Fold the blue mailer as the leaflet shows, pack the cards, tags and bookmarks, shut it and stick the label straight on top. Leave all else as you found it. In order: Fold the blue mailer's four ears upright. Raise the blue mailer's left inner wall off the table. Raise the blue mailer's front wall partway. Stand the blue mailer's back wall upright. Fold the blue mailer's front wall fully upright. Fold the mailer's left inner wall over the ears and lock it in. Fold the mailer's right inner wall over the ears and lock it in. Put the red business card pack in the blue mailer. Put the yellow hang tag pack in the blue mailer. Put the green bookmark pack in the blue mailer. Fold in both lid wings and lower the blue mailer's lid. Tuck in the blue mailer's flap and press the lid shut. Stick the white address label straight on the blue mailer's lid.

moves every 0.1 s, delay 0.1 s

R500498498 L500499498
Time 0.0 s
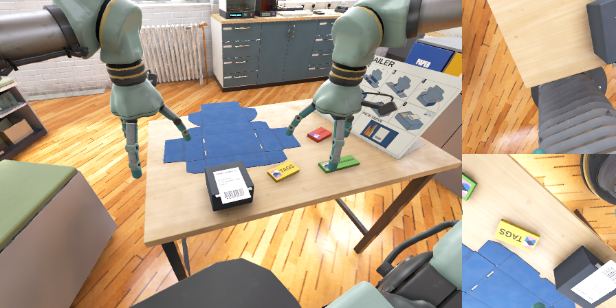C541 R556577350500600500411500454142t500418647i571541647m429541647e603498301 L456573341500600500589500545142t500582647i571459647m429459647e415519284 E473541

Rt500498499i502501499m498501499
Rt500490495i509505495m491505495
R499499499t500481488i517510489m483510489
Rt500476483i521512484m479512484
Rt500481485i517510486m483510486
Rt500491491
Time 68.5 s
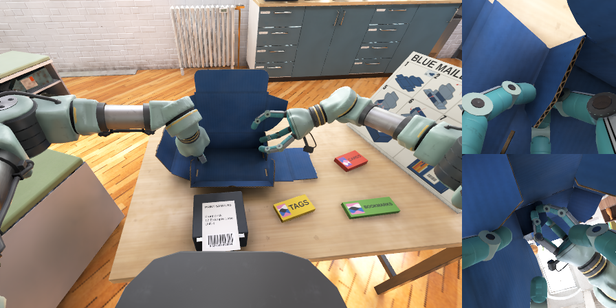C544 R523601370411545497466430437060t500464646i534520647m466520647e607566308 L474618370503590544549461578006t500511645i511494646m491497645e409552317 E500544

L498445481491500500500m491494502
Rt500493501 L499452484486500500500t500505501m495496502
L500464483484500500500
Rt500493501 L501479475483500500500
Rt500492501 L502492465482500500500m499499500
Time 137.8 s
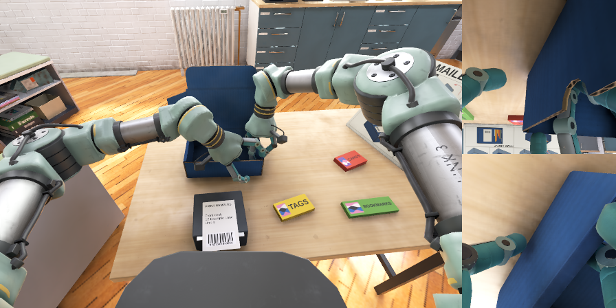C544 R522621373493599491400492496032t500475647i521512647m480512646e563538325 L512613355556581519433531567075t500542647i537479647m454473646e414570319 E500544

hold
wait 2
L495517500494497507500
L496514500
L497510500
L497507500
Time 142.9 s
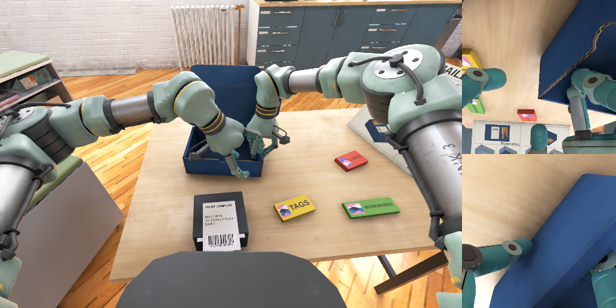C544 R523621371493599491400493494004t500485644i506506641m495505640e565537323 L511601348551585514432531566068t500542647i537479647m464479646e415560319 E500544

R512500489499493500500e513503498
R511501491499494500500
hold
hold
hold
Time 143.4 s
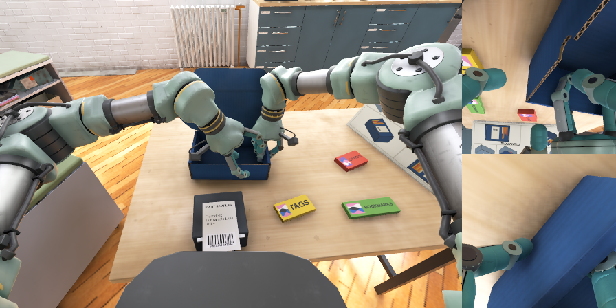C544 R527621369494599490401493486004t500485644i506506641m495504640e570536322 L511601348551585514432531566068t500542647i537479647m464479646e415559319 E500544

hold
hold
R501500498
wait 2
Rt500510496i491493494m508492495
Rt500502499i498499499m501499499
Rt500499500i501500500m499501500
Rt500498500i502501500m498501500
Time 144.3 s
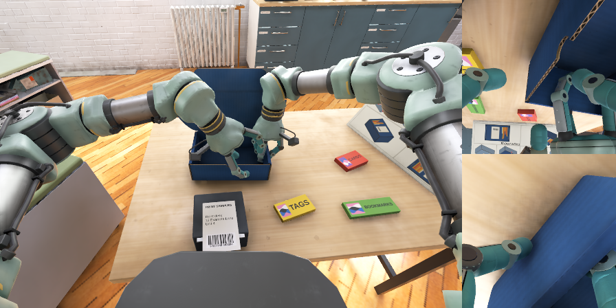C544 R527621368494599490401493486007t500484644i507508642m494505641e571536322 L511601348551585514432531566068t500542647i537479647m464479646e415559319 E500544

Rt500497500i503501500m498501500
hold
Rm498500500
Rm499500500
Ri501500500m498501500
Rt500499500i506502501m494503502
Rt500498501i507502502m493504503
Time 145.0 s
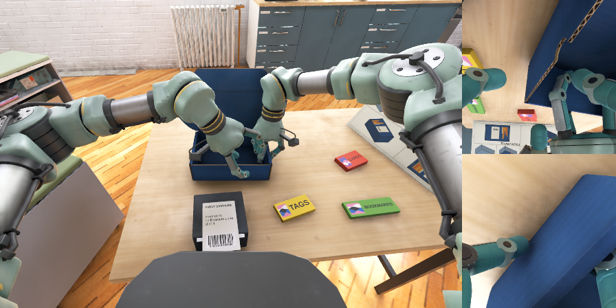C544 R527621368494599490401493486013t500481644i509509642m491506641e571536322 L511601348551585514432531566068t500542647i537479647m464479646e415559319 E500544

Rt500497502i508503503m492504504
Rt500496502i506502503m493503503
Ri505502502m495502502
Rt500498500m496502501
Ri503501501m497501501
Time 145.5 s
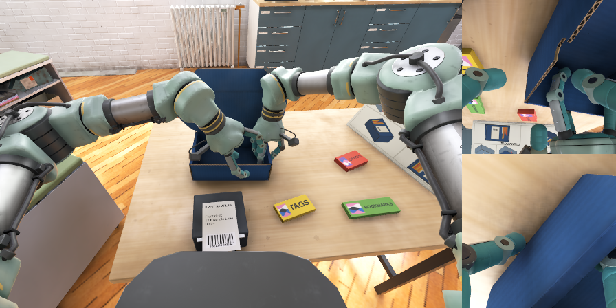C544 R527621368494599490401493486029t500477646i519512646m481511645e571536322 L511601348551585514432531566068t500542647i537479647m464479646e415559319 E500544

Rt500499500
hold
L499499498
R500496498 L486496497500499500500
R499491498 L468493496500497500500e471496488
R499479498 L452490496e458494481
R498466498 L446489496e454494477
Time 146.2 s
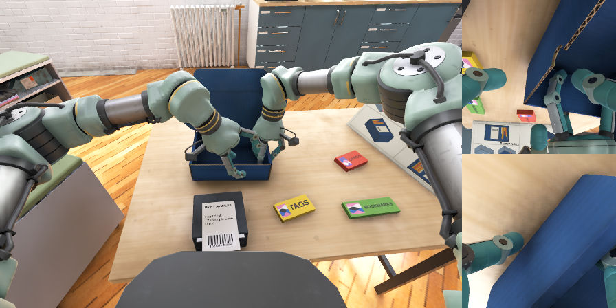C545 R527621368494599490401493486034t500475646i521513647m479512646e571536322 L507601347551585514431531565068t500542647i537479647m464479646e411559317 E500544

R500454498 L458491496e467496482
R501449498t500497500i503501500m497502500
R505459498502503499500t500495500i504502500m496503500
R509476498505506497500
R511491497507508495500 L501499500
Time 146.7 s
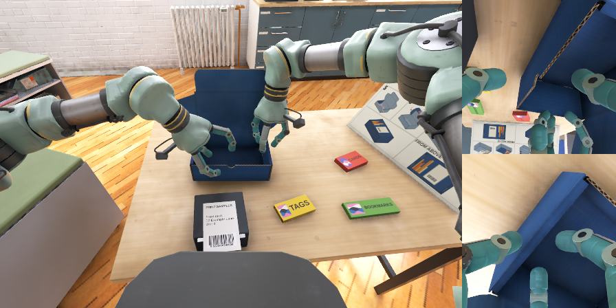C544 R527604368494599491401493487039t500473646i524513647m476514646e572526319 L492598347551585515430531564068t500542647i537479647m464479646e398557311 E500544

R511497497507509495500
R508498497506507496500
hold
hold
R501499499500500500500
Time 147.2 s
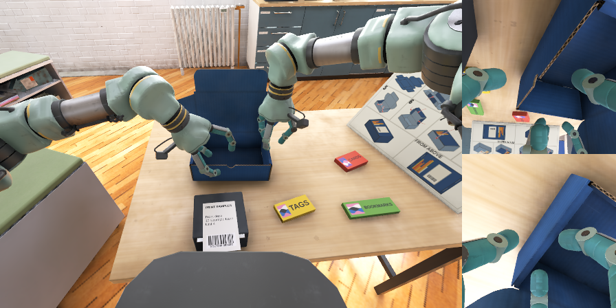C544 R531602368500600500400500497043t500470646i525515647m475515646e575520316 L492598347551585515430531564068t500542647i537479647m464479646e398557311 E500544

hold
hold
R501502494500502500500
R502506491500503500500
R502510491500503500500
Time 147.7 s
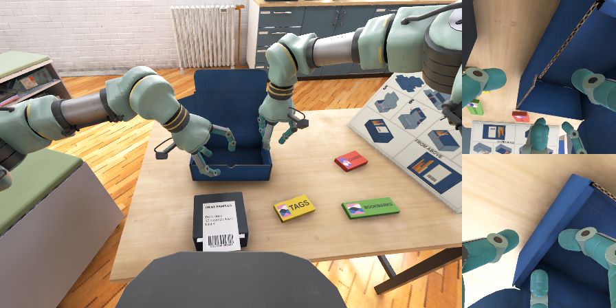C544 R531602367500600500400500498043t500470646i525515647m475515646e576521316 L492598347551585515430531564068t500542647i537479647m464479646e398557311 E500544

R501513494
R500514497
R501516498 L500499499
R502519499i501502501m500501501
R503520499
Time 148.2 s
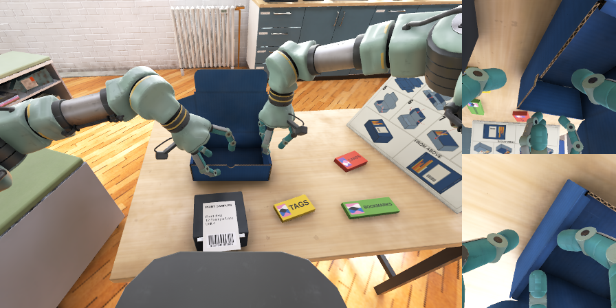C544 R531605366499600500400499500042t500470646i525513645m474514645e577522317 L492598347551585515430531564068t500542647i537479647m464479646e398557312 E500544

R503519499i502503503m500502502
Ri501504504m500503503
Ri501505504
Ri501506505m500504504
Rm499505504
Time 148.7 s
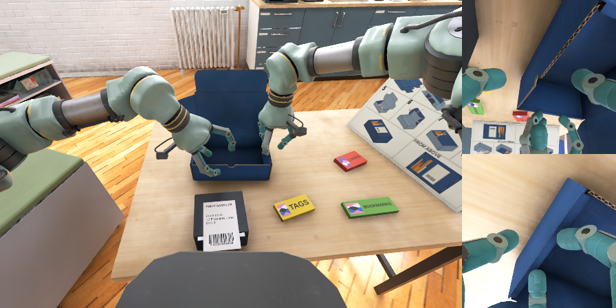C544 R531606367498600501400498500042t500470646i526512644m475513645e577523318 L492598348551585515430531564068t500542647i537479647m464479646e399558312 E500544

Ri501507505
Rm499506504
Ri501508504
Ri501508504m498506503
Ri501508504
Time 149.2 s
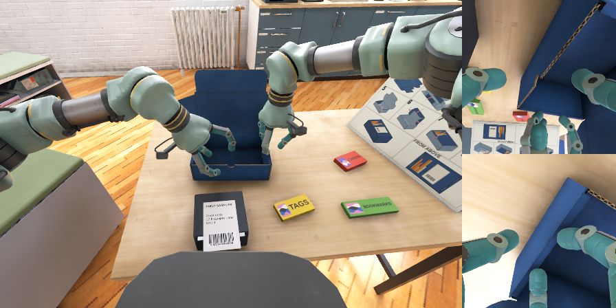C544 R531605367498600501400498500042t500470646i526513646m475513646e577523318 L492598348551585515430531564068t500542647i537479647m464479646e399558312 E500544

Ri501509504m497506503
R503516498m497506503
R503508498i501509504m497507503
R503499498i502509504
R502490498
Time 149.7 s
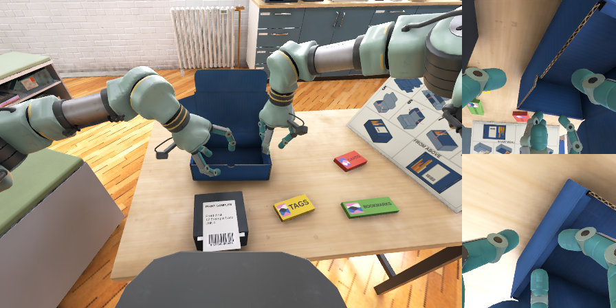C544 R531605367498600500400498500043t500470646i525515647m475516647e577522318 L492598348551585515430531564068t500542647i537479647m464479646e399558312 E500544

R505483498500499499500t500492500i510512502m489508501
R511477498501497499500t500484500i519513499m482510499
R527478498501495499500t500481500i517505497m483506498
R546486500500491500500i510500497m490502498e531503491
R561493502500490500500i504497498e540509489
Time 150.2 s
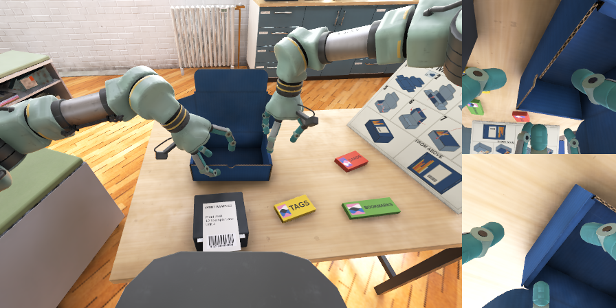C544 R537598366500600500400500496082t500453646i542528648m458526648e579518314 L492598347551585515430531564068t500542647i537479647m464479646e398557311 E500544

R568498503500489500500e545515488
R569499502500489500500t500499500e543515486
R568499502500489500500
R568499502500489500500e534515486
R568499502500489499500e530515487
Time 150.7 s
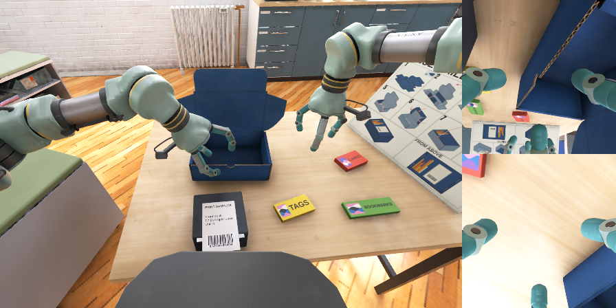C544 R565597367499600500402499480086t500449646i544525647m456526647e598522308 L492598347551585515430531564068t500542647i537479647m464479646e398557311 E500544

R567501502500489499500e527516488
R567506502500489499500
R563515501500489500500e521523493
R557526501500490500500e517528496
R543527500500492500500e511525499
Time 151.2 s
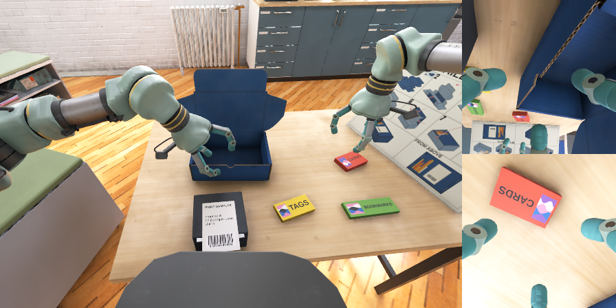C544 R596602369499600499407499463086t500449646i544525647m456526647e612531301 L492598347551585515430531564068t500542647i537479647m464479646e398557311 E500544

R524518500e504517502
hold
R500500499
hold
hold
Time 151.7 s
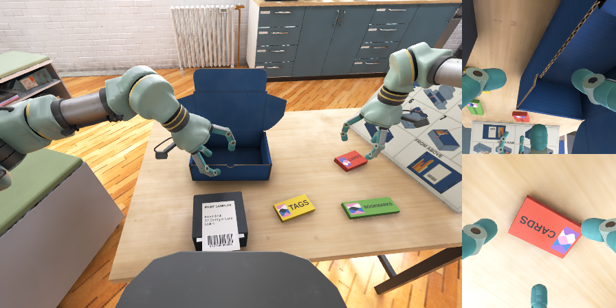C544 R602607369499600499409499459086t500449646i544525647m456526647e614534301 L492598347551585515430531564068t500542647i537479647m464479646e398557311 E500544

hold
hold
hold
R498498499
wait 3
R499518500500499499500t500501500i499499500m501499500 L477496499
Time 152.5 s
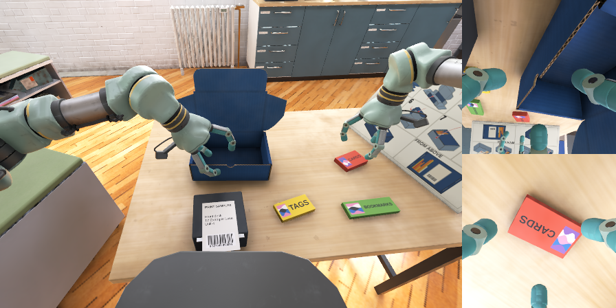C544 R602607369499600499409499459086t500449646i544525647m456526647e614535301 L492598347551585515430531564068t500542647i537479647m464479646e398557311 E500544

R498537500 L455492498
R498546499500499500500i499500500 L438490498
R498539499t500504500i496498500m503498500 L434489498
R499524499t500503500m504498500 L434490497
Rt500507500i492495499m508495499 L434489498
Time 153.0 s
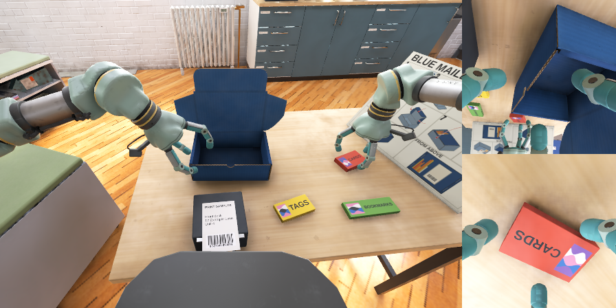C544 R602620370500600499409499458083t500451646i543525647m457525647e614542303 L475596347551585515430531564068t500542647i537479647m464479646e386556301 E500544

Rt500504500i496498500m504498500 L434489498
Rt500504500i496497500m505497500 L438490498
Rt500501500i500500501m501500500 L456493498
hold
Ri501501500 L494498499
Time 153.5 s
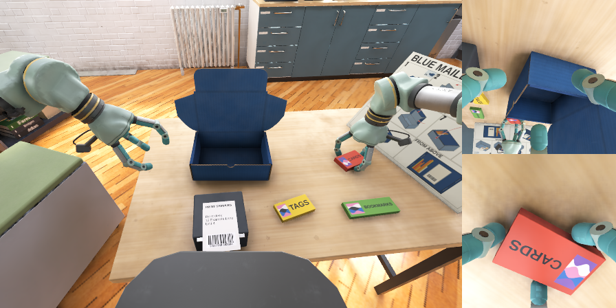C544 R602623370500600499409499458069t500457646i537521647m463521647e614544303 L449592346551585515430531564068t500542647i537479647m464479646e372554286 E500544

Rt500503500i498499500m502498500
Rt500504499i495497499m505497499
Rt500508499i489494498m510494498
Rt500510498i485492496m513492497
Rt500509498i487493497
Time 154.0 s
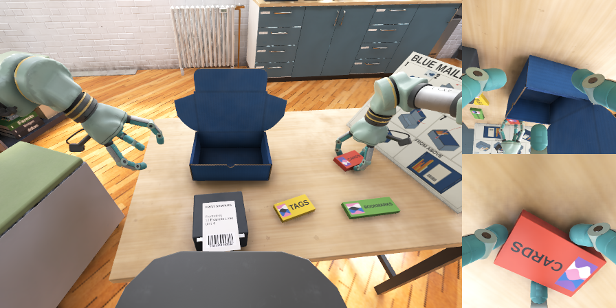C544 R602623370500600499409499458063t500460646i534520646m466519646e614544303 L447591346551585515430531564068t500542647i537479647m464479646e371554285 E500544

hold
hold
Rm512495497
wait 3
R500496499
R500491499
R500480499
R500469498
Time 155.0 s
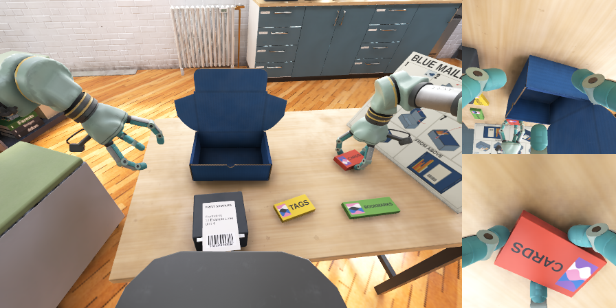C544 R602622370500600499409499458060t500462646i533519646m467519646e614543303 L447592346551585515430531564068t500542647i537479647m464479646e371554285 E500544

R500462498
R499461498
R499472499
hold
hold
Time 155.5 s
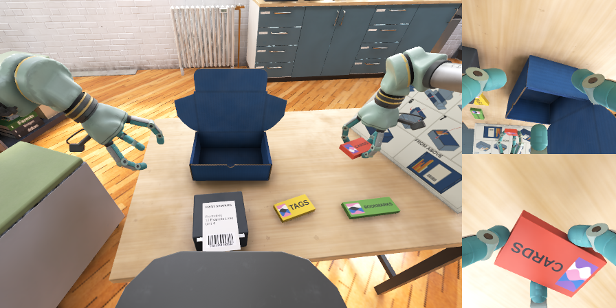C544 R602608370500600500409499458060t500462646i533519646m467519646e614536301 L447591346551585515430531564068t500542647i537479647m464479646e371554285 E500544

hold
hold
hold
R485483498500502500500
R470470498500505500500
R453466498501507500500
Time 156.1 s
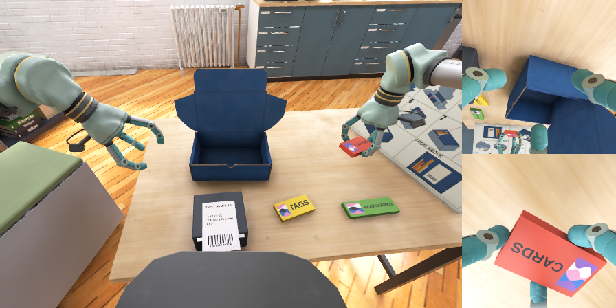C544 R599606370500600499409499459060t500462646i533519646m467519646e614535301 L447591346551585515430531564068t500542647i537479647m464479646e371554285 E500544

R444473497500508499500
R438484497500508500500
R436491497500508500500
R435496497500507501500
R434498497500507500500
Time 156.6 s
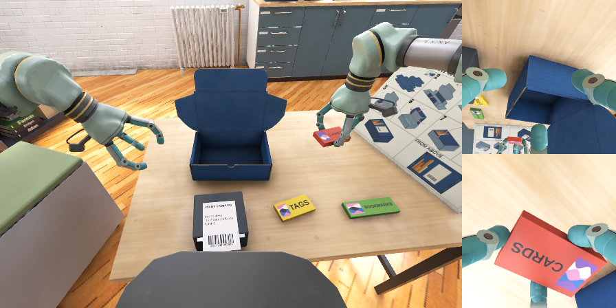C544 R575597369500600500405500470060t500462646i533519646m467519646e606528305 L447592346551585515430531564068t500542647i537479647m464479646e371554285 E500544

R434499497500507500500
R434499497500508500500e460497520
R435499497500508501500m512496498
R435499497500508501500
R435499498500508501500
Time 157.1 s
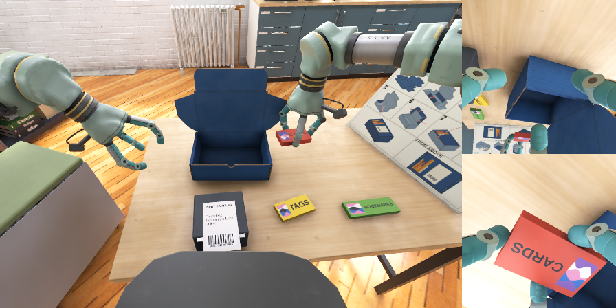C544 R544597368500600500402500482060t500462646i533519646m467519646e588526314 L447591346551585515430531564068t500542647i537479647m464479646e372554285 E500544

R435499497500508501500
R435498497500507500500
R435499497500507500500
R438504498500508501500
R444510498501508501500
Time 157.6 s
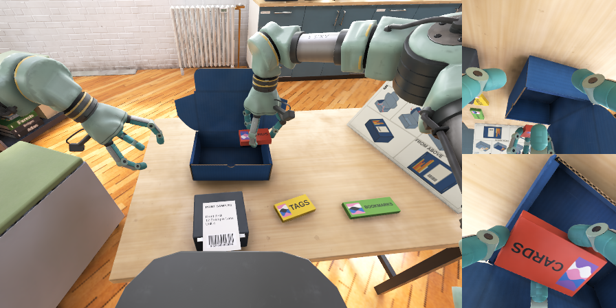C544 R518597368500600499400500492060t500462646i533519646m467519646e571527319 L447591346551585515430531564068t500542647i537479647m464479646e372554285 E500544

R457521498501506501500
R471531498
R486545498
R495553498500501500500
R500548498
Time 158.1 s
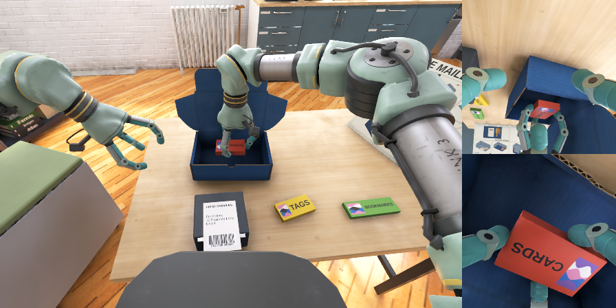C544 R504610368500600500400500499060t500462646i533519646m467519646e557535323 L447591346551585515430531564068t500542647i537479647m464479646e372554285 E500544

R501535499
R501518499
hold
hold
Rt500505499i490496498m509496498
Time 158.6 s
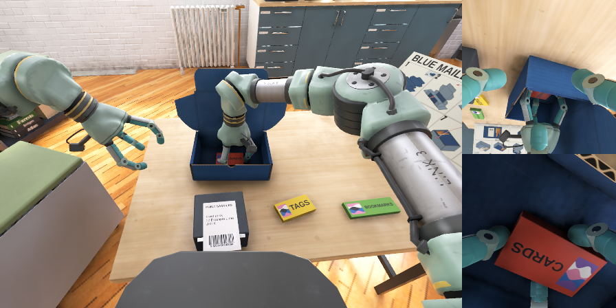C544 R503622368500600500400500500060t500462646i533519646m467519646e556544325 L447591346551585515430531564068t500542647i537479647m464479646e372554285 E500544

Rt500502500i497499500m503499500
Rt500499500i501500500m499500500
Rt500498500i502501500m498501500
Rt500497500i502501500m497502500
hold
Rt500499500i501501500m499501500
Rm499501500
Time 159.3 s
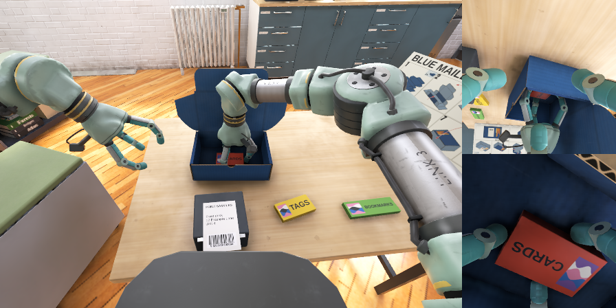C544 R503622368500600500400500500067t500459646i536521647m464521646e556544325 L447591346551585515430531564068t500542647i537479647m464479646e372554285 E500544

Rt500496500i503502500m496502500
Rt500495500i504503500m495503500
Rm496502500
hold
Rt500499501
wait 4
R502499498
R503499498
